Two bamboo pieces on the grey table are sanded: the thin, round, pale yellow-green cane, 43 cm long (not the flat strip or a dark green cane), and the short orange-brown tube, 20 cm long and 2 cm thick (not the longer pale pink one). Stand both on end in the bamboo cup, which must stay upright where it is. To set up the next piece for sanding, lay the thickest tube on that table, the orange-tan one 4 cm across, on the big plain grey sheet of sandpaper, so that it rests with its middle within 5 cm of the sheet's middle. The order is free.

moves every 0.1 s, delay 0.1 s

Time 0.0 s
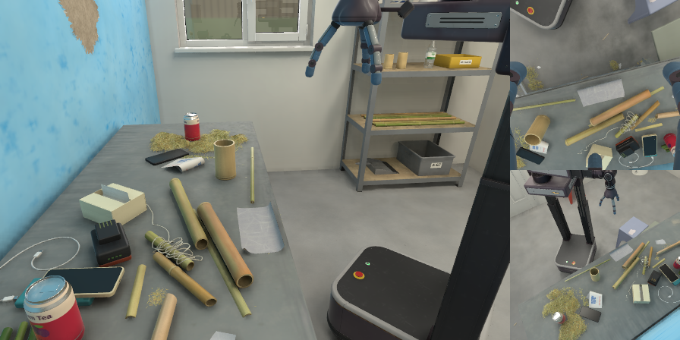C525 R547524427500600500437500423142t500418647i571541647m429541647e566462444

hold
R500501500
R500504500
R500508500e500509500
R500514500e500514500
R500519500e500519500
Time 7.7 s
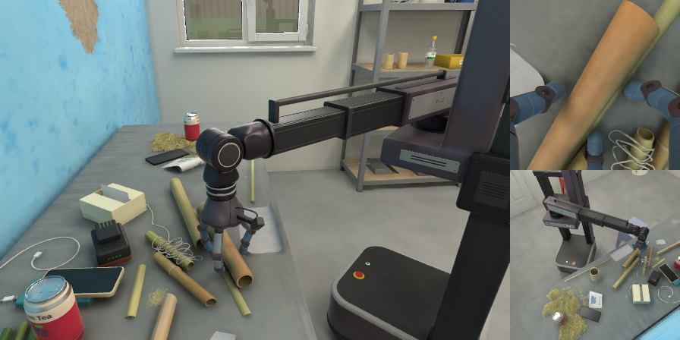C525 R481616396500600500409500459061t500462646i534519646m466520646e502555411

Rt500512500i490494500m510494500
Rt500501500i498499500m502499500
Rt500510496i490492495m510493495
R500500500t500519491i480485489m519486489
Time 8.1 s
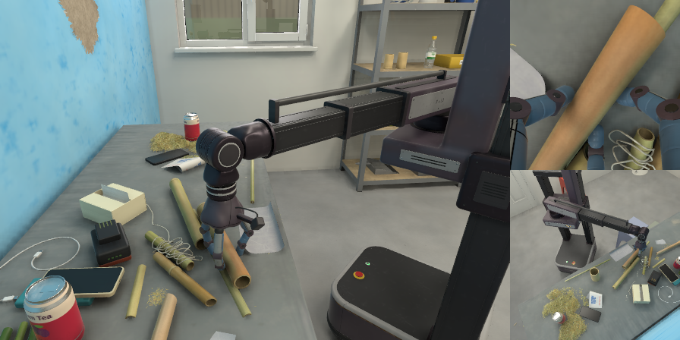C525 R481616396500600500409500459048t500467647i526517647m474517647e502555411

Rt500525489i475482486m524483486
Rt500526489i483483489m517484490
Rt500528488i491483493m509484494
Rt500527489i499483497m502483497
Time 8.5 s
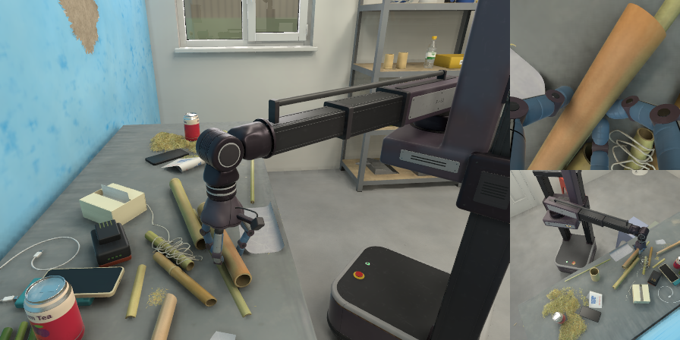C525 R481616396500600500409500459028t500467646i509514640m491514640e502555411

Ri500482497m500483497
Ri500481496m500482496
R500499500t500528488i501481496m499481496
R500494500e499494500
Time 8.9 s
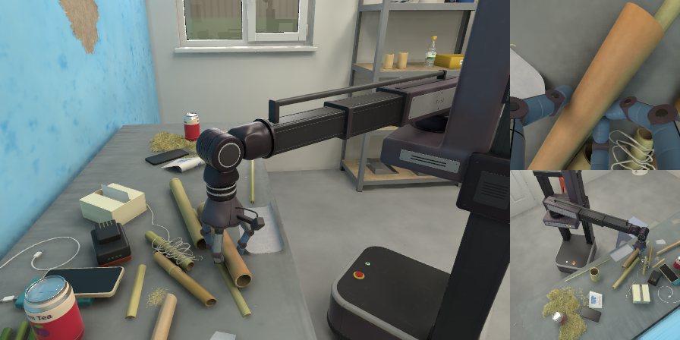C525 R481616396500600500409500459028t500467647i510513641m490513641e502555411

R500485501i502481497m497481497e499486500
R500476501i504480496m496481497e499478500
R500471501e499473500
R500471500t500530487i506480497m495481497e499472500
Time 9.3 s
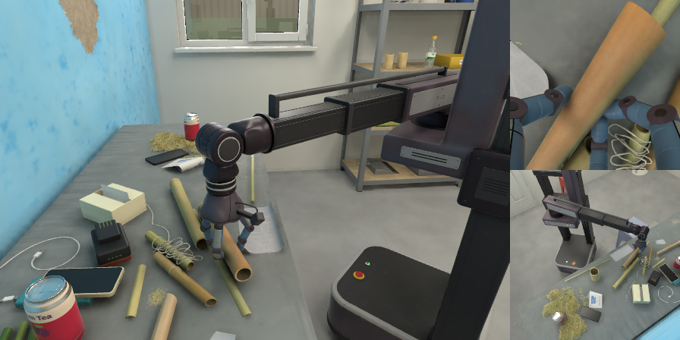C525 R481611396500600500409500459028t500465647i510512641m489512642e502548411

R500476500e499477499
R500485500
hold
hold
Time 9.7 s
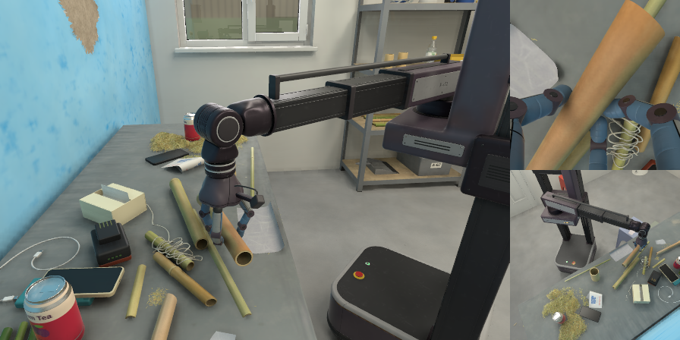C525 R481603396500600500409500459028t500465647i510511641m489511642e502542411

Ri506482498
hold
hold
R508500507
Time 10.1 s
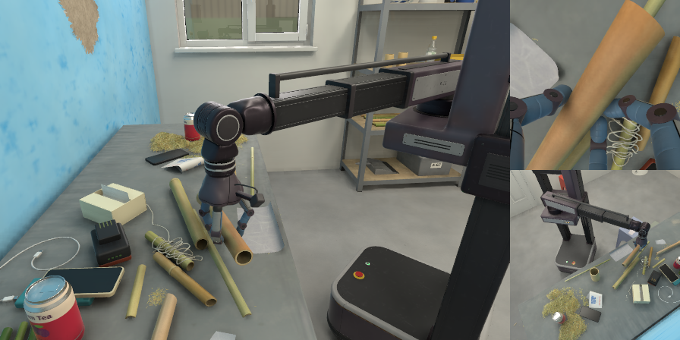C525 R481604396500600500409500459028t500465647i511511642m489511642e502542411

R517500516500501500500
R528500528500502500500
R535500534500503500500
R535500535500503500500
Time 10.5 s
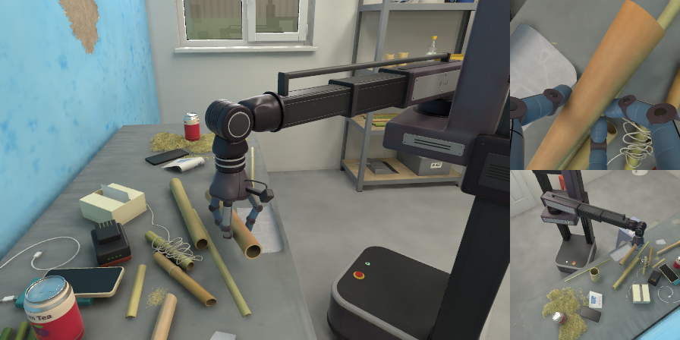C525 R489604404500600500408499461028t500465647i511511642m489511642e510542419

R531500530501503500500
R523500523501503499500
R516500516t500531486i507482498
R509500510500502500500
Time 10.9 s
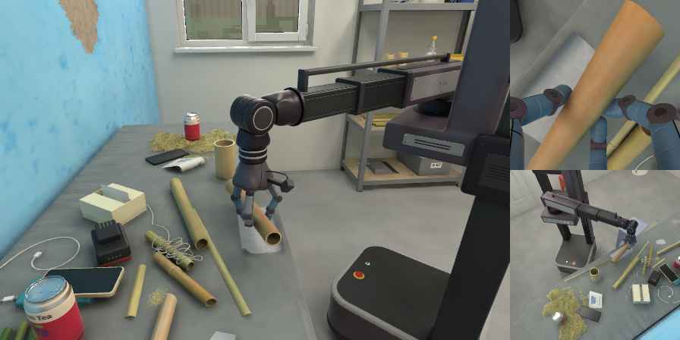C525 R498604413500600500407500464028t500465647i511511642m489511642e519542427

R504500505500501500500
hold
hold
hold
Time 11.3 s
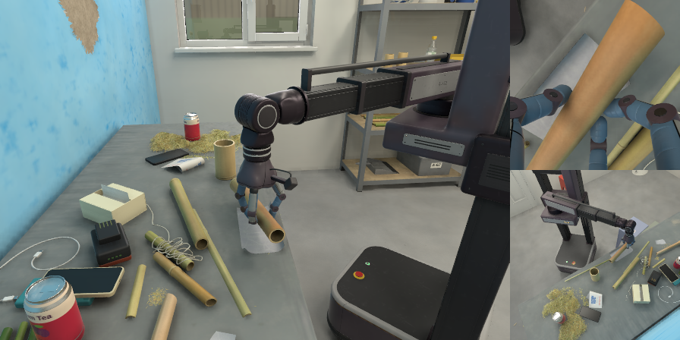C525 R499604414500600500406500465028t500465647i511511642m489511642e520542428

R500502500
R500509500e500509500
R500518500e501518500
R500525500e501524500
R500528500e501527500
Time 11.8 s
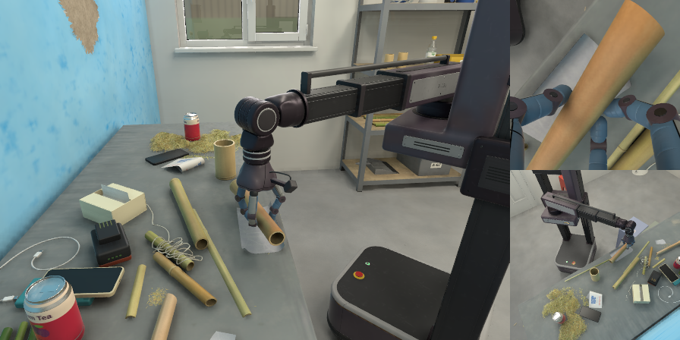C525 R499607414500600500406500465028t500465647i511511642m489511642e520547428

R500525500e501525500
R500517500e501517500
hold
hold
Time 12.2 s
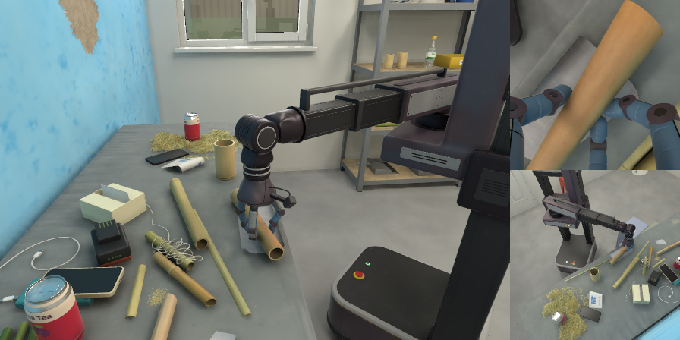C525 R499615414500600500406500465029t500465647i511511642m489511642e520554428

hold
Rt500523492i502491499m499491499
Rt500507498i501497500m499497500
Rt500499500i501500500m499500500
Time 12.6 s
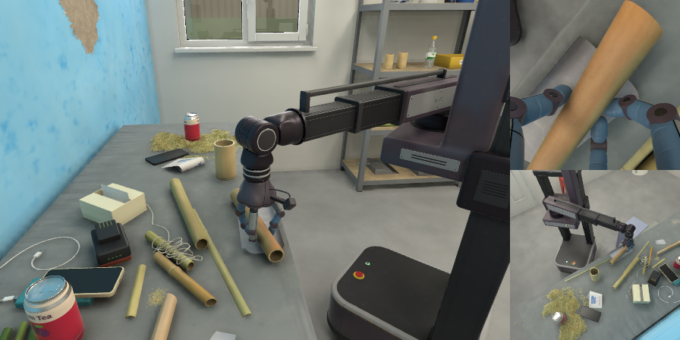C525 R499615414500600500406500465030t500465647i511513642m489512642e520554428

Rt500498500i502500500m498500500
Rt500499500i502500500m497500500
Rt500499500i503500500m497500500
Rt500495500i510504502m490504502
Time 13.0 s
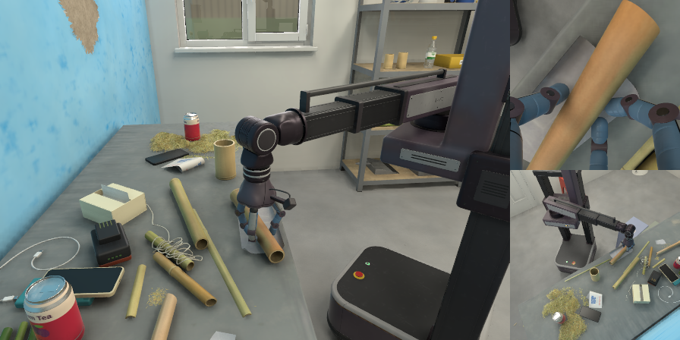C525 R499615414500600500406500465035t500461647i513513642m487513642e520554428

Rt500489499i522509503m477509503
Ri521508503m479508503
Rt500496499i515505502m485505502
Rt500502500
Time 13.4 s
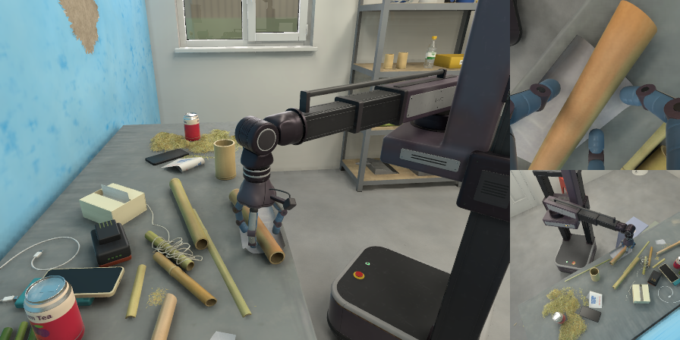C525 R499615414500600500406500465070t500451646i534521646m465521645e520554428

Rt500504500i503501501m497501501
hold
Rt500502500
Ri501500500
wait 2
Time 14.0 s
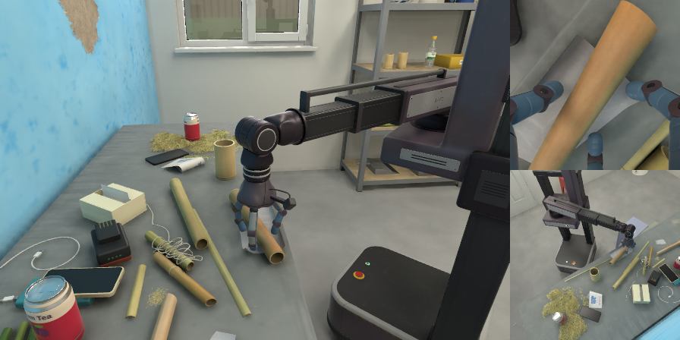C525 R499615414500600500406500465072t500456646i538522647m462522646e520554428

R500499500
R500494500e501494500
R500486500e501486500
R500476500e501479501
R500470500e501474501
R500468500e501472501
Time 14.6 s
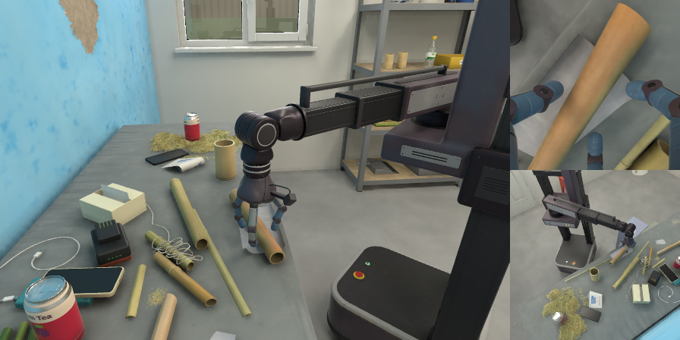C525 R499610414500600500406500465072t500456646i538522647m462522646e520548428

R500470500e501472501
R500477500e501477501
hold
hold
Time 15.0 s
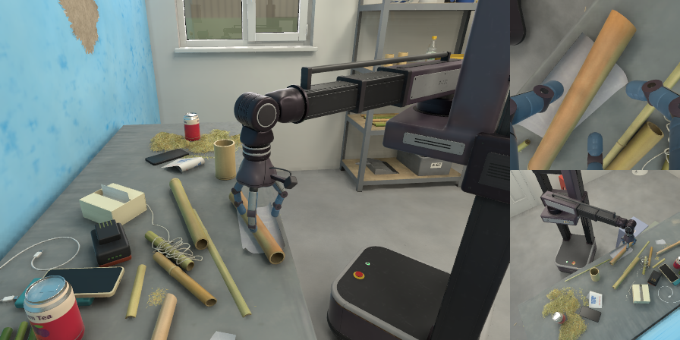C525 R499601414500600500406500465072t500456646i538522647m462522646e520539428

hold
R494500490500498500500t500501500i499499500m501499500
R486500478500495500500t500506500i496498500m504497500
R476500462500491500500t500510500
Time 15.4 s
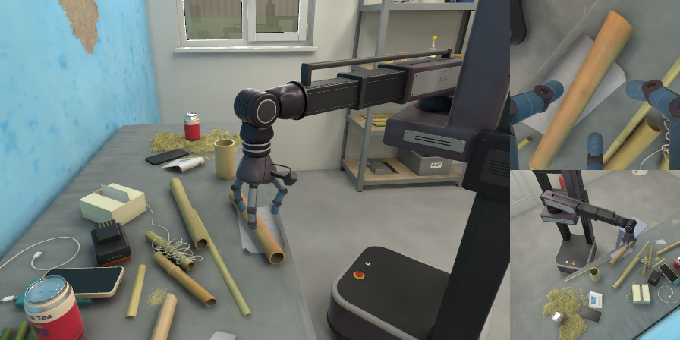C525 R498601412500600500407500464071t500456646i538522647m463522646e518539425

R468500451500488500500t500505500i495498500m504498500
R465499445500485500500t500505500i495497500m504498500
R463500443500484500500m504498500
R463500443500483500500i497498499
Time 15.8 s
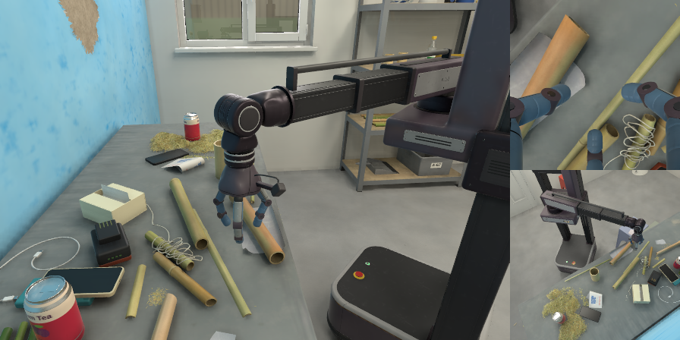C525 R487601395500600500413500450057t500465646i532519647m468519647e506539408

R464500444499483500500t500509498i489493497m511493497
R468499449499483500500t500501500i498499500m502499500
R473499458499485501500t500498501i501501501m499501501
R480499468500489501500
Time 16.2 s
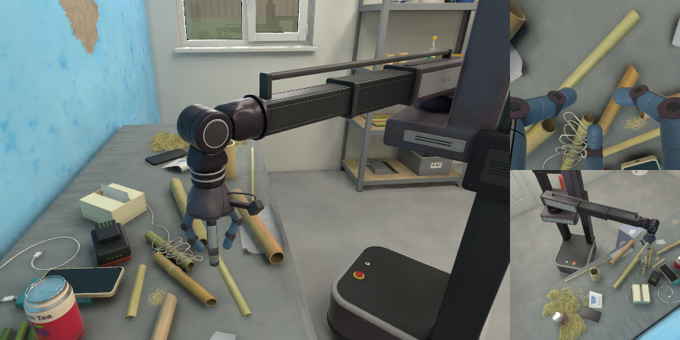C525 R475601376501600500425501434045t500469646i526515646m474515646e494539391

R486500477500492501500
R492500487500495500500
hold
hold
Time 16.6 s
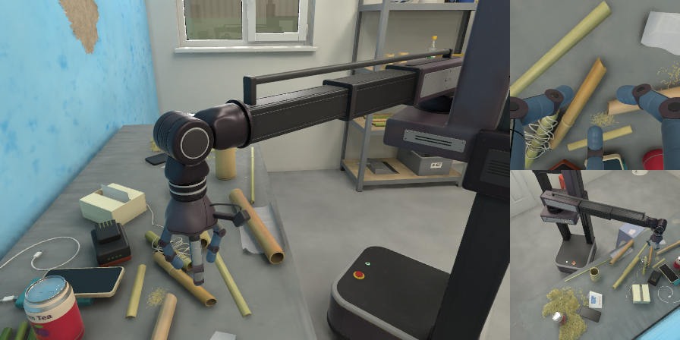C525 R471601369500600500432500427051t500466647i529517647m471517647e490539385

hold
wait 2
R500502500
R500508500e500509500
R500518500e500517500
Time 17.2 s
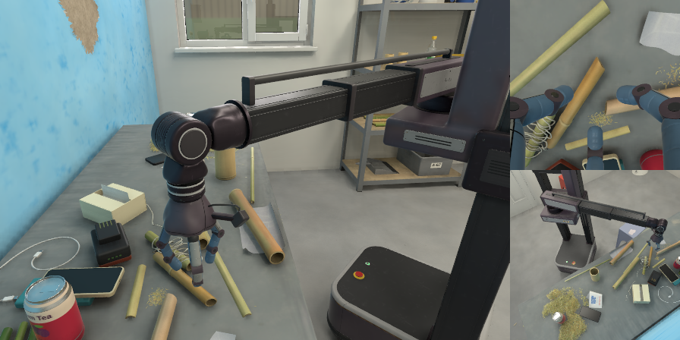C525 R471601369500600500432500427051t500466647i529517647m471517647e490540385

R500527500e500524500
R500533500e500528500
R500534500e500528500
R500533500e500528500
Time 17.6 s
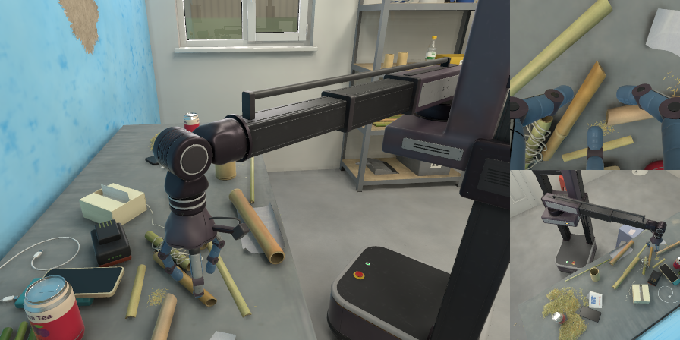C525 R471609369500600500432500427051t500466647i529517647m471517647e490549385

R500529500e500528500
R500520500e500520500
hold
hold
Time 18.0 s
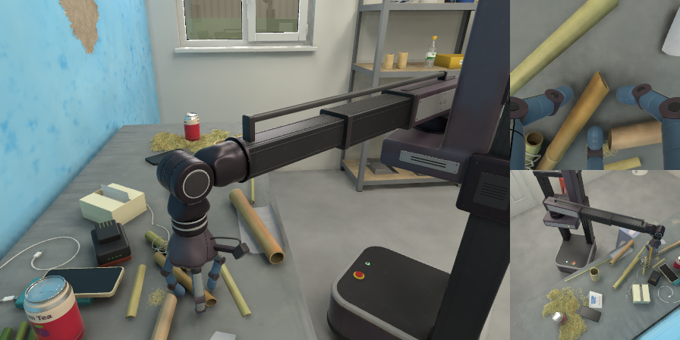C525 R471618369500600500432500427051t500466647i529517646m471517646e490557385

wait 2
Rt500501500i500499500m501499500
Rt500507500i495497500m506496500
Rt500512500i490494500m510494500
Rt500513500i490494500m510494500
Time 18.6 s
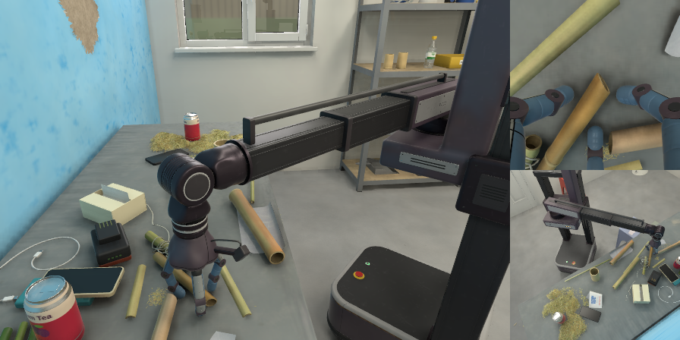C525 R471618369500600500432500427045t500470647i527516646m474515647e490557385

Rt500513500i490494500m510494500
Ri490494500m510494500
Rt500506497i494496497m506495497
Rt500515492i486489490m515489490
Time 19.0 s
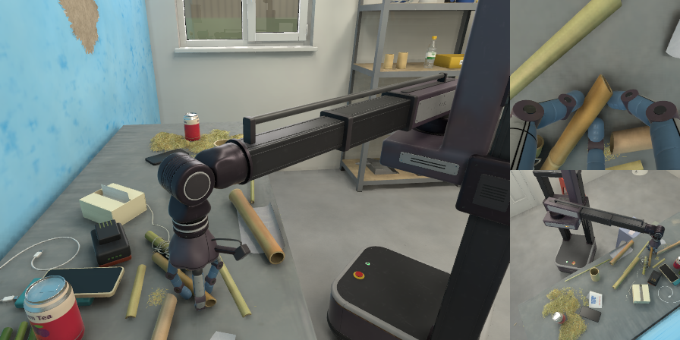C525 R471618369500600501432501427024t500479648i516512648m484512648e490557385

Rt500524486i479483483m522483482
Rt500526486m518484485
Ri484486488m516485488
Rm514486489
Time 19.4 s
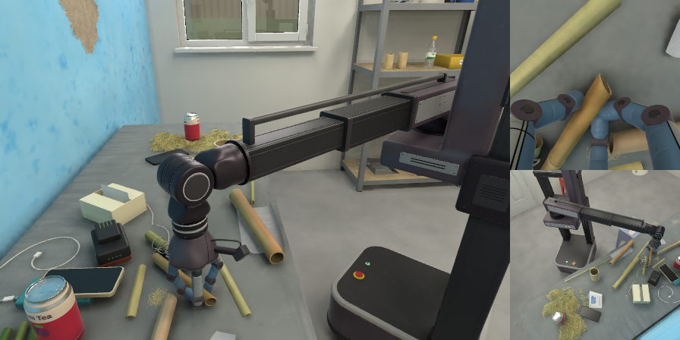C525 R471618369500600501432501427012t500479647i506509641m495509641e490557385

hold
hold
R499499500
R499495500e500495501
R499488500e500488501
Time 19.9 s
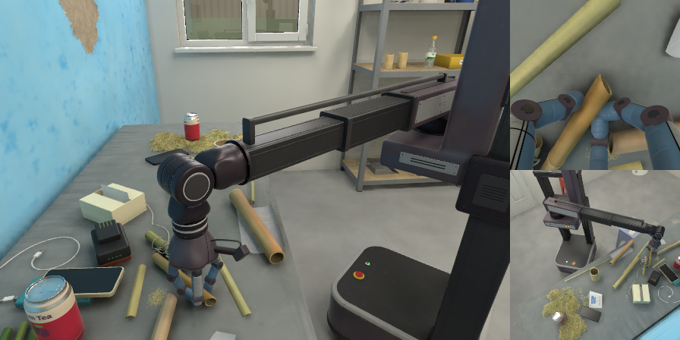C525 R471618369500600500432500427012t500479647i506509641m495509641e490556385

R500479500e500480501
R500471500e501475500
R500465500e501472500
R500465500e501472500
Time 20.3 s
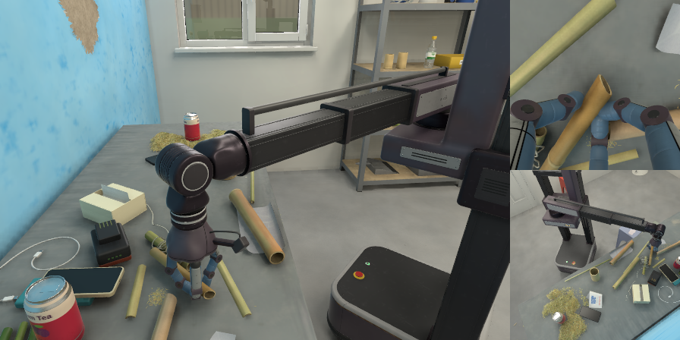C525 R471611369500600500432500427012t500479647i506509641m495509641e490548385

R501465500e501472500
R501465500e500472500
R500466500e500472500
R500466500e500472500
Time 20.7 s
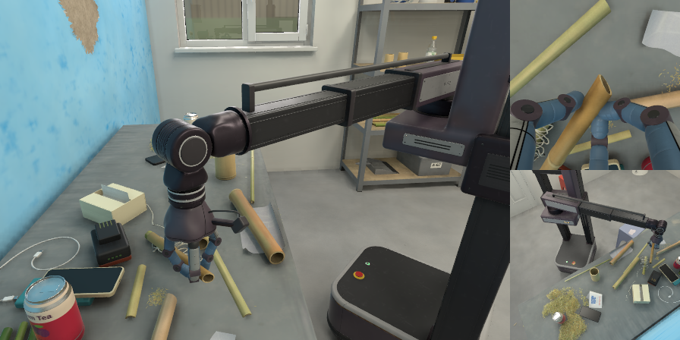C525 R471601369500600500432500427012t500479647i506509641m495509641e490538385

R500465500e500472500
R500467501e500472501
R500472501e500472500
R500480500e500481500
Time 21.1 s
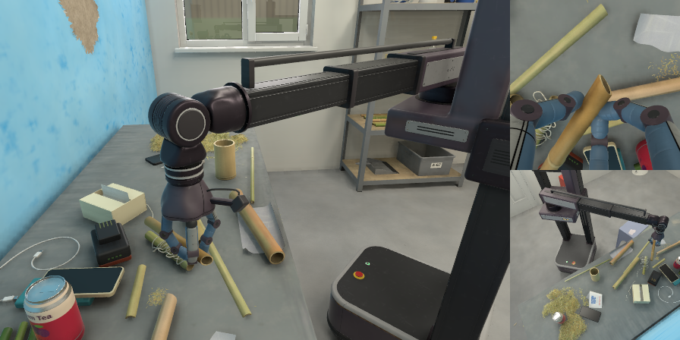C525 R471591369500600500432500427012t500479647i506509641m495509641e490528385

R500490500
hold
hold
R502500512498502498500
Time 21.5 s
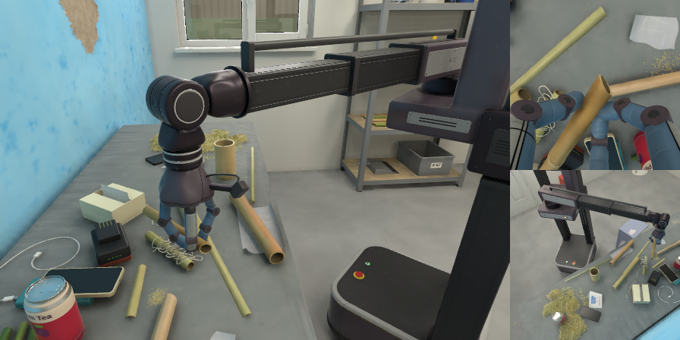C525 R471587369500600500432500427012t500479647i506509641m495509641e490526385

R503500524496504495500
R505499541492507492500
R506497551490509490500
R507495557489511489500
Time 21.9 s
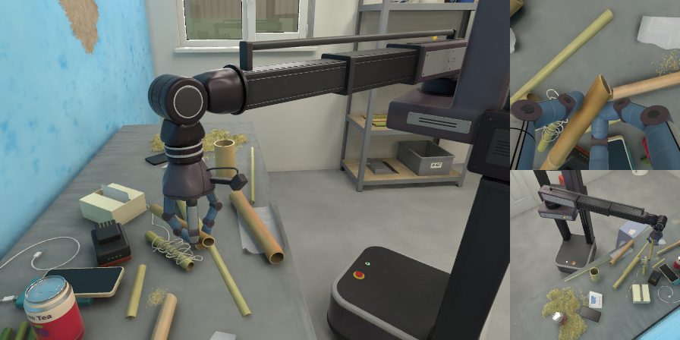C525 R472587377506600494428500431012t500479647i506509641m495509641e488526400

R507493557488511489500
R506492556487511489500
R505490555487511489500
R504488554487511489500
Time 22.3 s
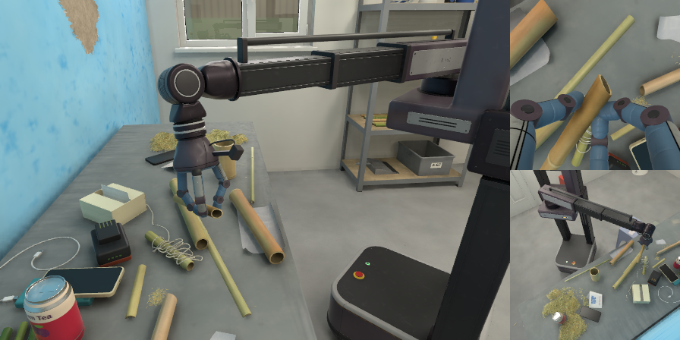C525 R474585397517596478420501441012t500479647i506509641m495509641e485526426

R504486553486511490500
R503485553485511490500
R501483553485511490500
R499481552485511491500
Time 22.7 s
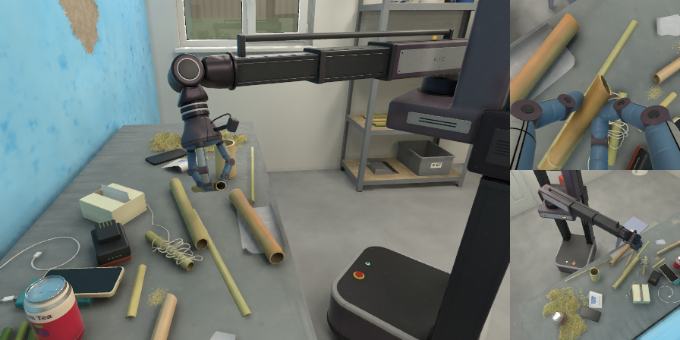C525 R476580415525588459412502452012t500479647i506509641m495509641e483526453

R498479552484511491500
R498476552484511492500
R497475553483511492500
R496473553482511493500
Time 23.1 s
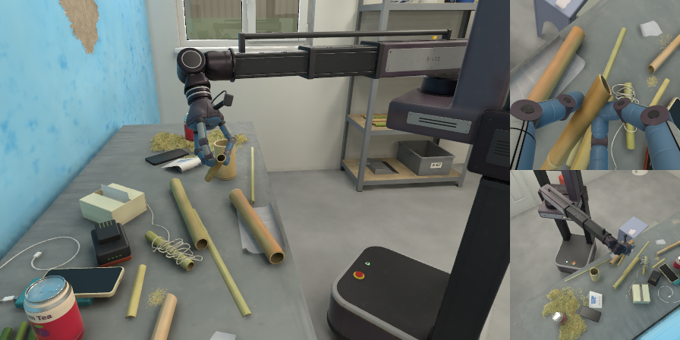C525 R475572432527576440407504463012t500479647i506509641m495509641e483526479

R495471554482511493500
R494469556481511494500
R493467557481511495500
R492466558481511496500
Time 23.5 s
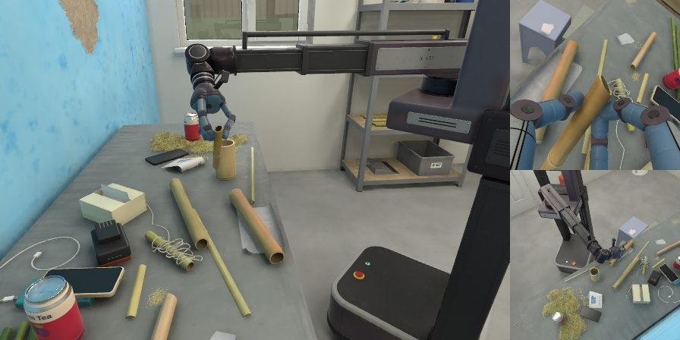C525 R472562451523558422403505475012t500479647i506509641m495509641e484526505

R493465558481510497500
R493465558481510497500
R494465557482509498500
R495465557482509499500
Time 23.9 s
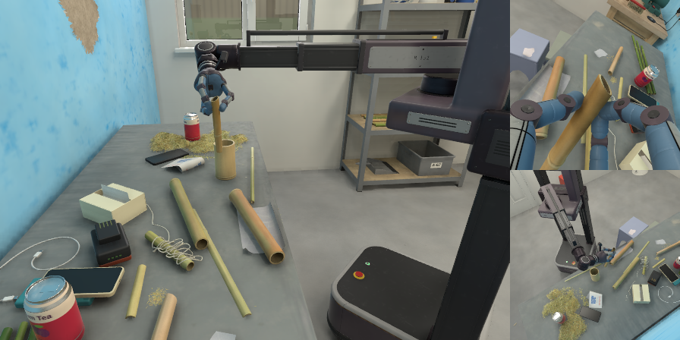C525 R469549471514538409401505487012t500479647i506509641m495509641e486526529

R495465558482508500500
R496465558482508501500
R497466557483508501500
R499470551485507501500
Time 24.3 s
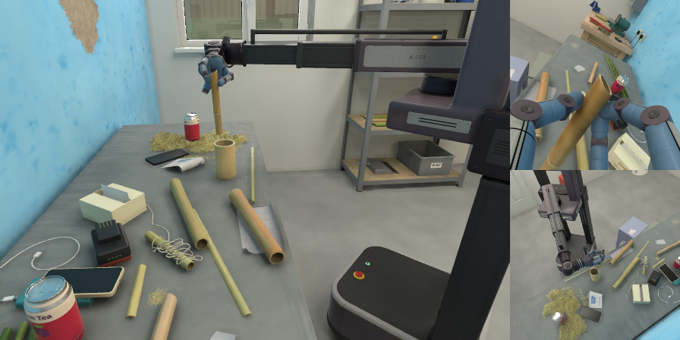C525 R467537491505518402400503496012t500479647i506509641m495509641e490526549

R501474544488506501500
R501480533491504501500
R501486523493503501500
R500492513
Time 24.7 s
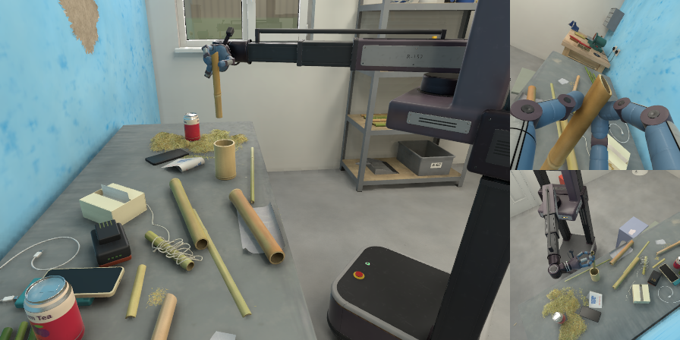C525 R467528505498503400400502502012t500479647i506509641m495509641e493526561

R500496506
hold
hold
hold
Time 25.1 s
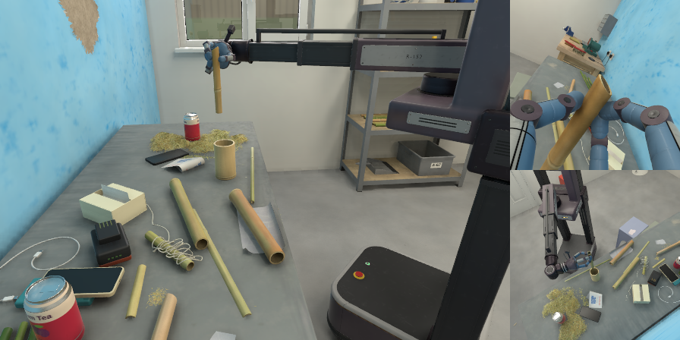C525 R467527508497501400400502503012t500479647i506509641m495509641e493526562

R500501500
R500504500e500505500
R500510500e500511500
R500517500e500518500
R500524500e500523500
R500529500e500526500
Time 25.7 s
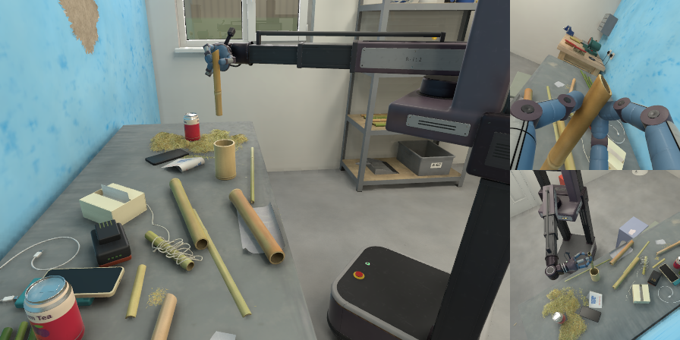C525 R467530508497501400400502503012t500479647i506509641m495509641e493531562

R500535500e500528500
R500533500e500528500
R500532500e500528500
R500531500e500528500
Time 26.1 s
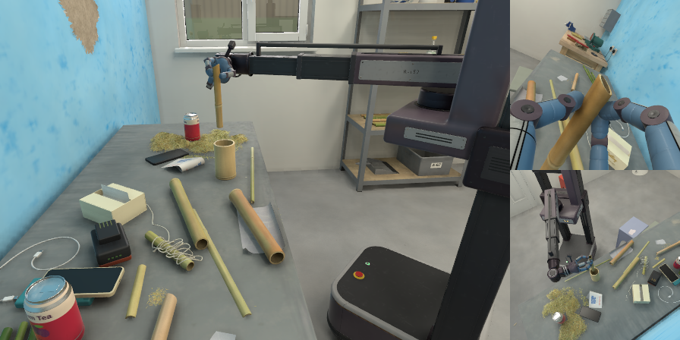C525 R467541508497503400400502503012t500479647i506509641m495509641e493541562

R500531500e500528500
R500530500e500528500
R500529500e500528500
R500529500e500528500
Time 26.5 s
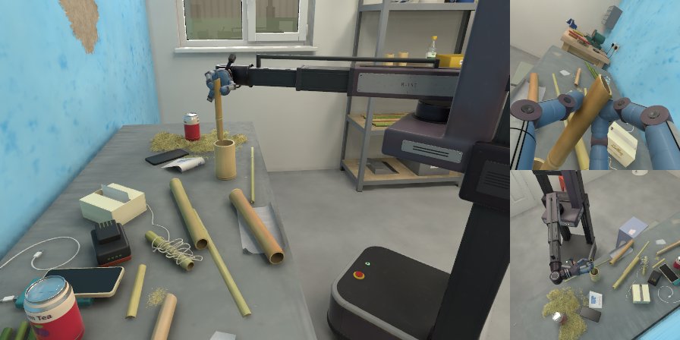C525 R467551508497503400400502503012t500479647i506509641m495509641e493551562

R500530500e500528500
R500530500e500528500
R500530500e500528500
R500530500e500528500
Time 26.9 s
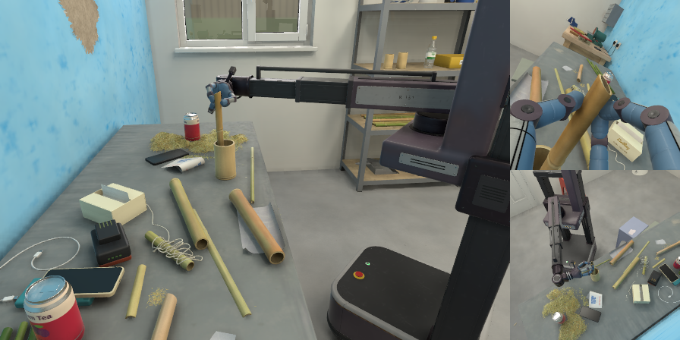C525 R467561508497503400400502503012t500479647i506509641m495509641e493561562

R500530501e500528500
R500530501e500528500
R500530500e500528500
R500528500e500528500
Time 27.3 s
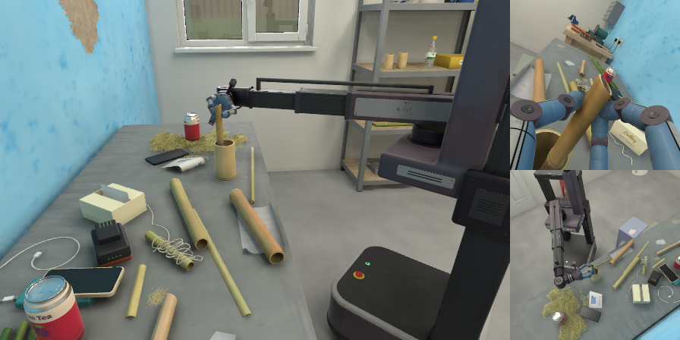C525 R467571508497503400400502503012t500479647i506509641m495509641e493571562

R500524500e500528500
R500518500e500521500
Re500512500
hold
